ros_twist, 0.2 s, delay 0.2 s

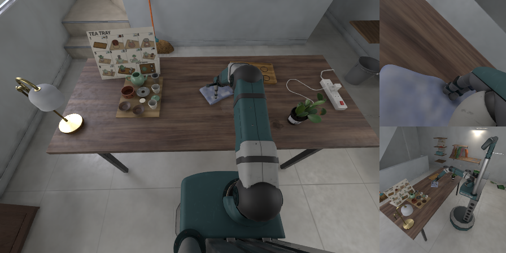R 765 1 24, -2 0 -100, 100 -3 -2, 96, tips 15 -12 123, 21 106 124, 5 107 125. Base. Head 0 60. Camera 6 173 848, 50 0 -87, 0 -100 0

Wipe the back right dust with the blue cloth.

twist: {linear: {x: -0.030, y: -0.236, z: 0.002}, angular: {x: 0.00, y: -0.01, z: -0.32}}
gripper: {position: 0.096}
thumb: {thumb_x: 0.000, thumb_y: 0.000, thumb_z: 0.000}
index: {index_x: 0.000, index_y: 0.000, index_z: 0.000}
middle: {middle_x: 0.000, middle_y: 0.000, middle_z: 0.000}
cmd_vel: {linear: {x: 0.000, y: 0.000}, angular: {z: 0.00}}
head: {pan: 0.00, tilt: 0.00}
